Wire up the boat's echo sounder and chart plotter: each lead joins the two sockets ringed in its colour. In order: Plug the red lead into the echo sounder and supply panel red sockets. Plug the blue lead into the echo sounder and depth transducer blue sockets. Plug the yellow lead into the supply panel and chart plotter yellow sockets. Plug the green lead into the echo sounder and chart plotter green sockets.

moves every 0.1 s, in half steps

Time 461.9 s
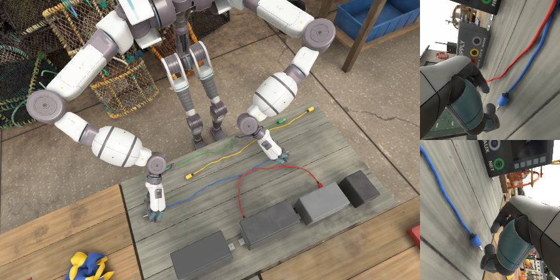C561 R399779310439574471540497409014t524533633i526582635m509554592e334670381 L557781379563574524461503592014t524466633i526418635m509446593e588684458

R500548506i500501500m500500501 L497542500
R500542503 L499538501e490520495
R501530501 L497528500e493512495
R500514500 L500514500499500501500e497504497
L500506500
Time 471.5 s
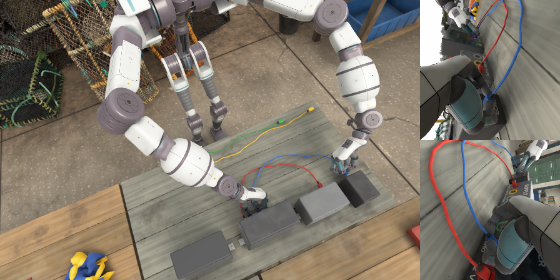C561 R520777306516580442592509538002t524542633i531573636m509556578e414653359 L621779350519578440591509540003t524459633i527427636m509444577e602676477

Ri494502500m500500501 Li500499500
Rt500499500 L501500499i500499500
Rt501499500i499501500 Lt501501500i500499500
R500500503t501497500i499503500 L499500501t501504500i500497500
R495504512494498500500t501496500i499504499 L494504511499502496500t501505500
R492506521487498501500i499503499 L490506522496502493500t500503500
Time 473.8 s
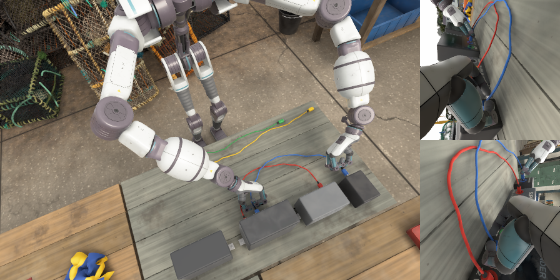C561 R518778311517574435591514539003t524541633i527575635m509554592e403661358 L618780355524574438592504540002t524458633i527425635m509446593e606674485

Rt500503500i500495500 Lt500497500i501505500
Rt500503500i500495500 L500500500i501505500
R501498499t500503500i500495500 L500500500t500497500i500505500
R502498496t500504500i501495500 L500500497t500496500i500505500
R502500493t500504500i501495500 L503502494t500496500i500505500
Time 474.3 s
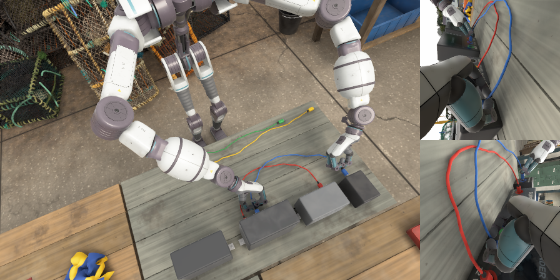C561 R518778311517574435591514539000t525545634i527568636m509554592e403660358 L618780355524574438592504540000t524455634i527432636m509446593e606674484

R501502489t499504500i500498500 L508502490t500497498i501503498
R504504483t501509495i502491495m500500499 L509502486t501487493i502512493m500500497
R507504478t502519489i504482488m500500496 L511504479t503477487i505521486m500501496
R508506474t503526483i505475482 L511504476t504474484i506524483
R507504472t503525485m500500496 L514504474i505524484m500500496
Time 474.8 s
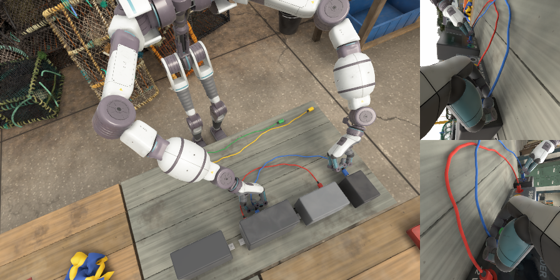C561 R519779309517574435591514539000t526547632i528565634m509554589e405661358 L619780353524574437592504539000t525453632i528433634m509447589e604676482

R509506471i505477484m500500496 L516504472t503475486i505523485m500500496
R507506472i505479486m500500496 L514506474m500500496
R509504468t501520489i504481488m500500496 L514504474m500500496
R510506464t500518491i503483490m500500496 L517506471m500500496
R510506461t500517492i503484491 L517506471m500500496
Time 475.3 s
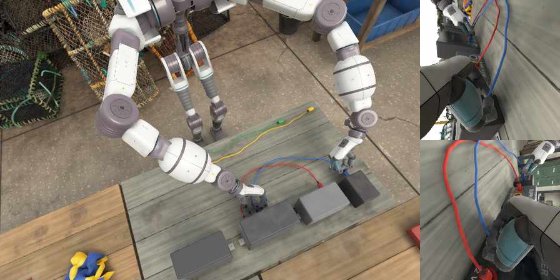C561 R519779308517574435591514539000t527549631i529563633m509554583e408661358 L620780351524574437592504539000t526452631i528433633m509446583e602678479

R510504464m500501497 L515506475m500500497
R506504473t500518491 L511504482i505523487m500499497
R504504483i503483490 L506502492
R502502487 L503502497m500498499
R500502492t500515493i503486492 L503502500m500499499
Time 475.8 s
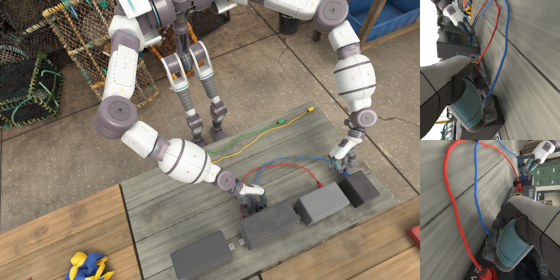C561 R519779308517573434591514539000t527549631i529564633m509555580e406661358 L620780351524574437592504540000t525453631i528433633m509445579e604677481

R500502492t499513494i502488494m500500501
Rt499510495i502490495m500500502
Rt499508497i502492497m500500503
Rt499505498i501495498m500500503 L503502494
R500502492t498504499i500496499m500499503 Lt503476486i505523485
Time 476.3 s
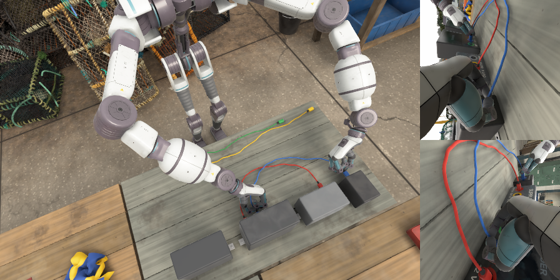C561 R519779308517574434591514539000t527548632i530564634m509555583e406661358 L620780351524574437592504540000t525452632i528433634m509444578e604676481

R500502492t498500499i499500499m500499504 Lt502484491i503514491m500500503
R500500492t498492501i498511501m500499506 L504500496t500501498i500497498m500501507
Rt499487501i498518501m500500507 L504498496t499513501i498484501m500501513
R500494497t499486502i497517501m500500506 L501492499t499516502i497483502
R498466515t499491500 L495464512t499516503i497484502m499500507
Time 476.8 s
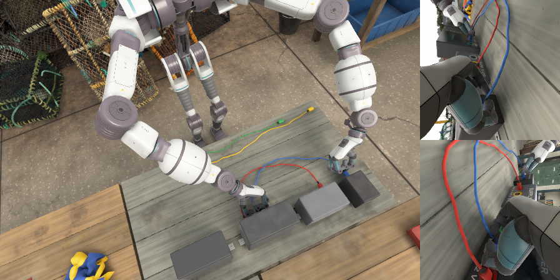C561 R519779307517574435591514539011t524536633i526581635m509554592e406660358 L620780351524574438592504540009t524462632i526421635m509446590e604676481

R493436534500504500500t500497500i499503500 L488436532500496500500t500506501i499495501
R483430547500520497500 L482428549499478499500
R470450554502538496500 L473448562500458500500m500500501
R455474557502550496500e420548504 L471470575501446501500t500499500i500501500
R443476554500552494500e426546508 L472476582500442500500
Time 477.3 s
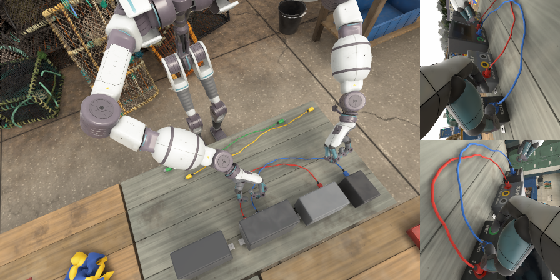C561 R513766318503574433598512518016t524533633i525584635m509554593e392659359 L616767364539574446579503561017t524468633i525415636m508446593e612661499

R428486557499552493500e429542511 L472486595500442500500
R412492561499552493500e433538512 L473492608500442500500
R399496564497552494500e434536514 L475496619500442500500
R389500562499552496500e435534518 L477502626500442500500
R379508560499550496500e435532521 L479506629499444499500
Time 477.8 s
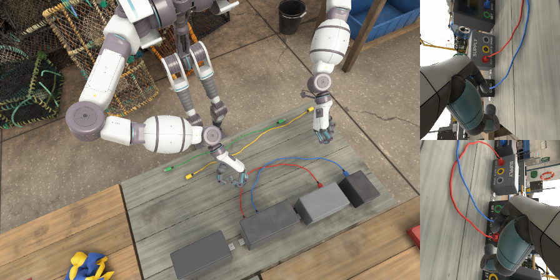C561 R490764334478575437596506474016t524533633i525584635m509554593e375669362 L610765393560575472538503592017t524468634i525416635m508446593e615660523

R374512554496550496500e438528521 L481510631499444499500
R371518551496552498500e444532521 L483518631501442499500
R373518547496552498500e449532521 L488520627501442499500
R379522542496552498500e458530522 L493522617501442499500
R389532535496552498500e468534518 L493532609501442499500
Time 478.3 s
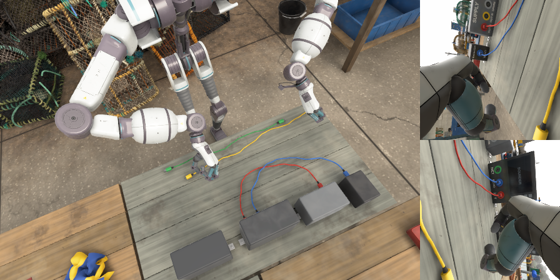C561 R457767347457575450576501435016t524533633i525584635m509554593e359676368 L606769427566575504490504599017t524468634i525416635m508446593e615666537

R410532525496552498500e487534512 L497532583501444499500
R431540519496546498500e503536506 L497538562501448499500
R457538509496536501500 L501536534501460499500
R477536504499524501500 L502536517501474499500
R491522502 L503524506501486499500
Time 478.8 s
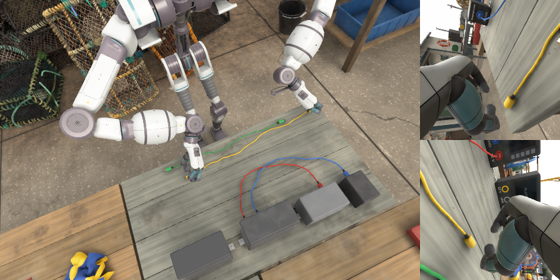C561 R441775352443575465549497413016t524533633i525584635m509554593e358684370 L605777443560575529453504588017t524468634i525416635m508446593e615673531

hold
R500500500499500501500
hold
R500502500
hold
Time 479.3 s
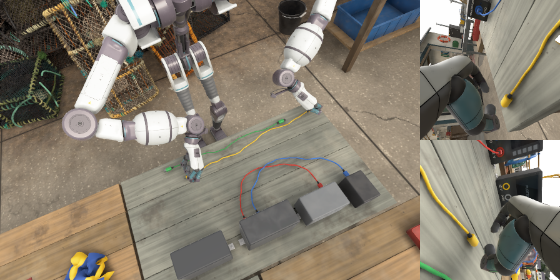C561 R440776352442574466548497412016t524533633i525584635m509554593e359685370 L605778444560574530451504587017t524468634i525416635m508446593e614674530

hold
L500500497
R501502499 L500502497
R500502497
hold
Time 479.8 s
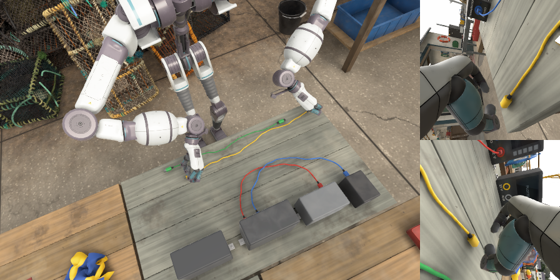C561 R440777352442574466548497412016t524533633i525584635m509554593e359685370 L605778443560574530451504587017t524468634i525416635m508446593e614674529

hold
hold
R500514506t500501500i500499500 L498512504i500501500
R500530508 L495526507501502501500t500497498i501504498m500500498
R500544508 L495540507t500499500i500501500m501500500
R501546504e513518499 L497542503t500497499i500503499m500500499
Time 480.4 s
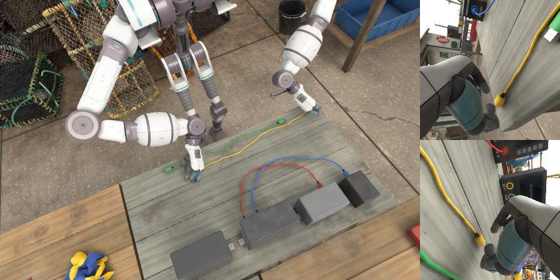C561 R440782353442574466548497412015t524533633i526583635m509554593e360688370 L605783444560574530452503588014t524466633i526418634m508446592e614676529

R501540504e513514499 L497538503t500500501i500499501m500500501
R501530501e507510499 L497526500
L500514500
R500506500 Lt500501500
hold
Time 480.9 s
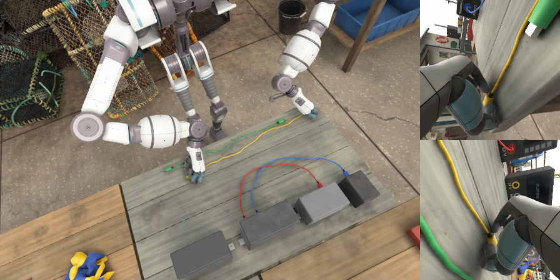C561 R440788354442574465548497412014t524534633i526583635m509554593e363690370 L604788445560574530452503588013t524465633i526417635m508446593e614679526

L500502500
Ri500498500 Lt501499500i500502500
Rt501504500i501495500 L500504500t500496500i500505500
hold
Ri501495500 Li501505500
R500502500t500502500i500495500 Li501505500
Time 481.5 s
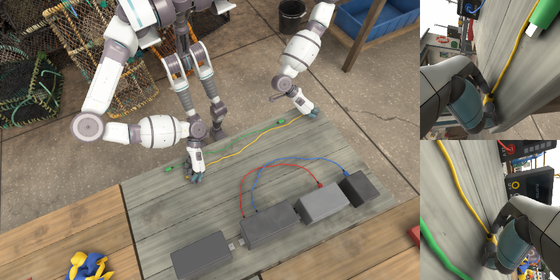C561 R441787353443574465548496412009t524537633i526580636m509554593e363690370 L604788444560574530452504588008t524462633i526420635m508446593e614679526

Ri501495500 Lt501499500i501505500
R499504501t500502500i501495500 Lt501498500i501505500
Rt500502500i501495500 Lt500498500i500505500
Rt500503500i501495500 Lt500497500i501505500
Rt500503500i501495500 Lt500497500i501505500
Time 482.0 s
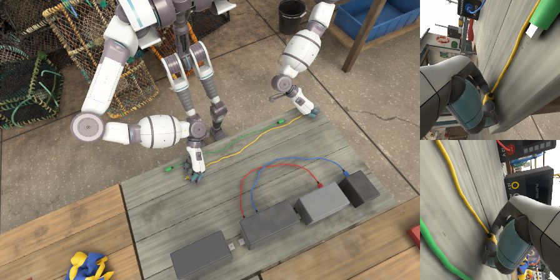C561 R441787353443574465548496412004t524540633i527575636m509554593e363690370 L604788444560574530452504588004t524460633i526424636m508446593e614679526

R497500500t500504500i501494500 L499502501t500497500i501506500
R500478497501496501500t501503498i501495497m500500498 L495480494503506500500t501497498i501505497m500500499
R503454489500488500500t501508496i501491495m500500496 L490454482503512500500t501492496i502509495m500501496
R510436478500474500500t502511494i502490493e462448502 L484436458504528502500t501489494i502510493
R511440474500462500500t501509496i502492496m500500496e450438507 L472440442507544502500t501494497i501506497m500500496
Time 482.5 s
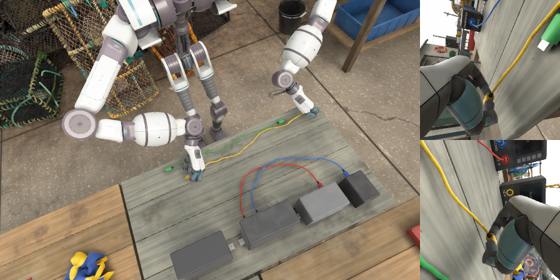C561 R442778350447574459559497419002t524541633i527573635m509554589e358685370 L602779438563574523464501593002t524459633i527426635m508447589e614675529

R515448463500454500500t501510496i502490495m500500496e443440514 L464450422507552502500t501495498i501505498m500500496
R519456453501452499500t501511495i502489494m500500496e441446518 L459456407507554502500t501494497i501506497m500500496
R524464443501454499500m500500496e445452520 L457464393507554502500t501492496i501507496m500500496e504468456
R526468439501454499500t501514494i502487493m500500496e452458519 L455468384507552502500t501491496i501509496m500500496e499468442
R527472435500456500500m500500496e459462518 L457472377507550502500t501489495i502510495m500500496e497470428
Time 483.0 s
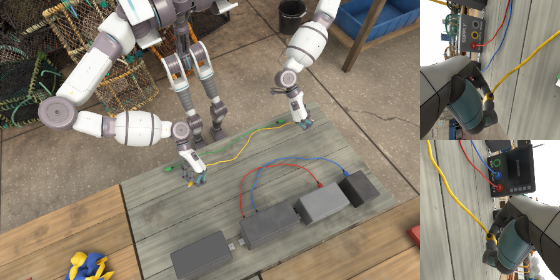C561 R449768337467574441586497448002t524542633i527573635m509554583e345672374 L592769412567574498510494599002t524459632i527426635m509446583e615667521

R527478435501458499500e468468515 L455480379507548502500t501488494i502511494m500500496e493472420
R528484432501458499500t502513494m500501497e477472510 L457484377506546500500m500499497e489472416
R531484429500458497500e487472506 L460484375504546499500t502486495i502513494e485470411
R531490427500458497500 L461490373506546497500m500498498e478470404
R531494424501458499500 L464494374506548497500e473464401
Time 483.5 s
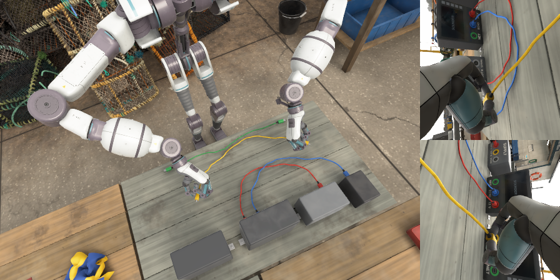C561 R458764319490574433598497482002t524542633i527573635m509555579e341664376 L581766379563573476548488587002t524458633i527426636m509445579e612659498

R531498421501458499500 L467496374506548497500
R532498420501456499500 L471500375506550497500
R532502420501454499500 L477504376506552497500
R533502417501454499500 L483506380504552496500
R529506422501456499500 L494508395504550496500
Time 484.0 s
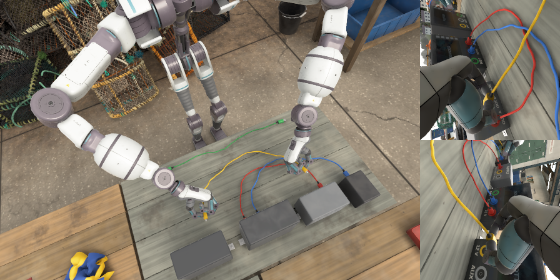C561 R467764299517574435598497521002t524542633i527573635m509555579e350658371 L575766347550573453580482557002t524458633i527426636m509444578e600648470

R526508431500460500500 L502508412504546496500
R520508447500470500500 L506504435503534497500
R516506461500482500500 L506504456501520499500t501489494i502512494
R509502481 L507504481t502488493i503513493
R506498495500498500500t502510496i502490495m500501499 L503500494500502500500t501491495i502509495
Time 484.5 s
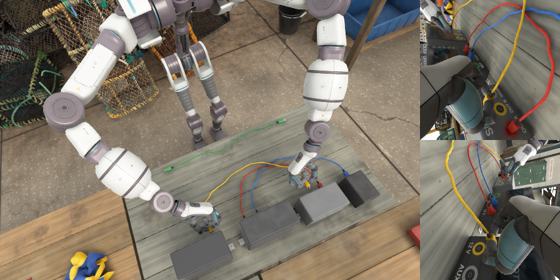C561 R471766288529574439592496539002t524542633i527573635m509555579e362658365 L576768334540573445590479539003t524458633i527426636m509444578e586641451

Rt501506498i501493497 L501500501t501495497i501506497
hold
hold
R499510499 L501508501
R499518499501500499500 L504518502498500504500
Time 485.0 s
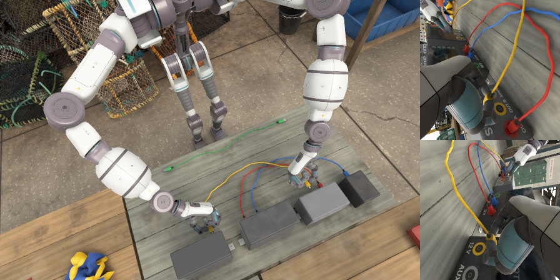C561 R471766288529574439592496539003t524541633i527573636m509556579e362659365 L576768334540573445590480539003t524459633i527426635m509444578e586641451

R499532501503502497500 L508530503497498508500
R499540501504502496500 L513538502495498512500
R500542497504502496500 L513538499493496517500
R499538493505502493500 L513534496492496518500t501493497i501506497
R502528493 L512524492494496514500
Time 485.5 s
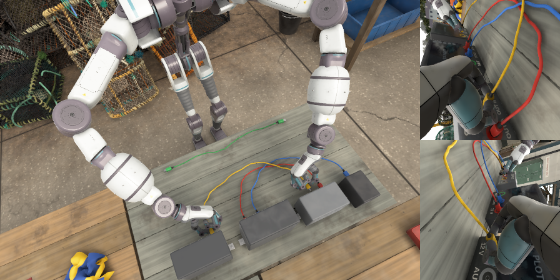C561 R471776288531575442592491537003t524541633i527573636m509556579e363668365 L578777334533575443590493542003t524459633i527426635m509444578e591655456

R502518490502500496500 L510514491494498508500
R506504489 L505506490t501494498
R502504490 L505504493
R505502493 L502502490
R502502490 L505500490
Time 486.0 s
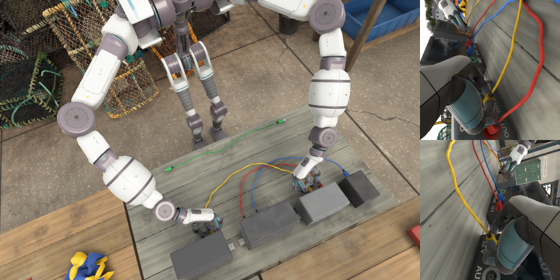C561 R472777285532575442592490537003t524541633i527573636m509556579e365671365 L580778331531575441590496543003t525459633i527427635m509444578e591660456

R503500489 L505502490
R503502489 L508502488t500492497i501507497
R506500492 L508504488t500491496i502508496
Lt499490496i502510496
Rt502508497i502491496 Lt500489495i502511495
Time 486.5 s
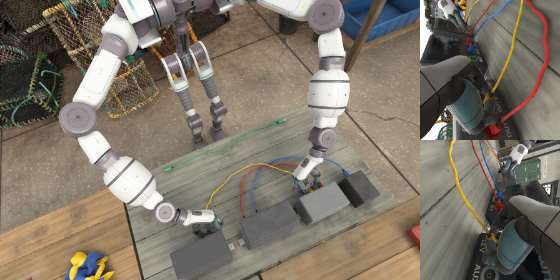C561 R473777284532575442592490537003t524541633i527573636m509556579e366672365 L580778330532575442590495544003t525458633i527426635m509444578e590659455

Rt502509496i502490495 Lt500487494i502512494
Rt501511495i502488494 L507506493i502513493
Rt501512495
Rt501513494i502487493
R502502493t503521489i504480488m500500501 Lt502479489i504520488m500500501
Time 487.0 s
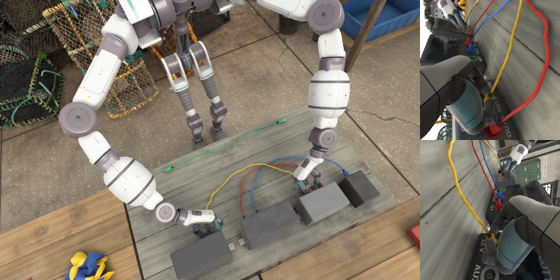C561 R473777284532575442592490537003t525541633i527573636m509556579e366672365 L580778330532575442590495543003t524458633i527426635m509444578e590659455

Rt503525486i505476484 L507506493t503475486i505524485
R503504492t504526486i506475484 L508506490t503474485i505525484
R505504490t504526485 L508508490500502503500
R506504486m500500499 L509508486t504474485
R507506483 L511508485
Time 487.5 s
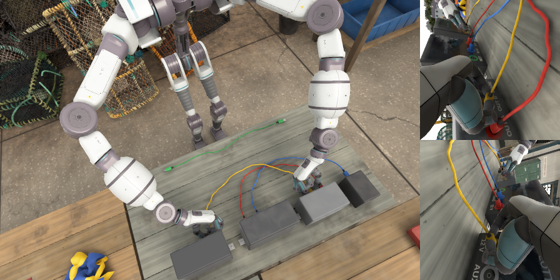C561 R473777284532575442592490538003t525541633i527573636m509556579e367672364 L580778330532575442590495543002t525458633i528426636m508444579e589659454

R504506483 L511510485
hold
R503506489 L508510490
R502504493 L506508495
R500504494 L504508496
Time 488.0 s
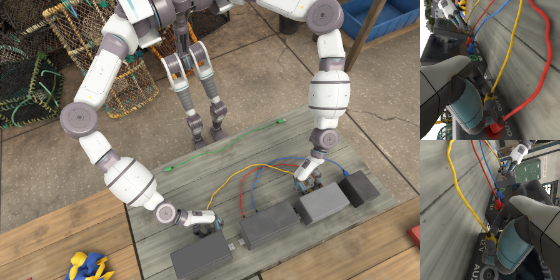C561 R473777283532575442592490537003t525542633i527573636m509556578e367672364 L580778329532575442590495543002t525458633i527426636m508444579e589659454

hold
hold
R500504494t502519490i504481489 L504508496t502481490i503519489
Rt500506498i501494498 L504508499t501494498i501506498
Rt500499500i500501500 Lt500501500i499500500
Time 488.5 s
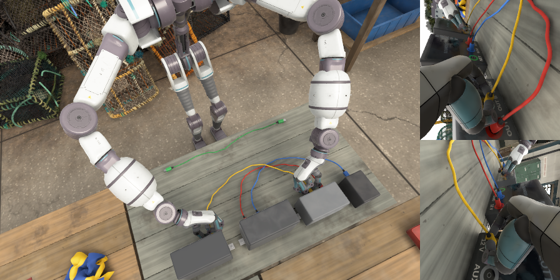C561 R473777283532575442592490538003t525541633i527573636m509556578e367672364 L580778330532575442590495543002t524458633i528426636m509444579e589659454

Li499499500
Rt500498500i500501500 Lt501502500
R500502500i500501500 L503508500500502500500t501502500i501499499
R498504513498500504500t500496500i499503500 L499512511503504492500t501505500i500497499
R493508525495498507500 L495516524507506483500
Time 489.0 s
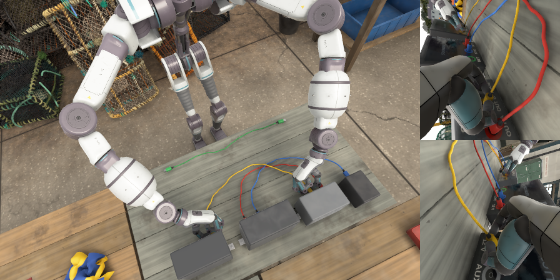C561 R472778285530575441592492537008t525538633i526577636m509556578e366672365 L580779331534574442591491541006t523460632i527423635m509444579e589658454

R491508529494498508500t500498500 L491518532508506482500t502506501i500498500
R489508529495498507500i500501500m500499505 L493516531507506483500t502505501
R495502518t499501500m500498509 L495506518503504489500t501500500m500501504
R497500506499500501500m500498509 Lt500498500i499500500m500501506
R500502500t499501500i500500499m500500508 Lm500501508
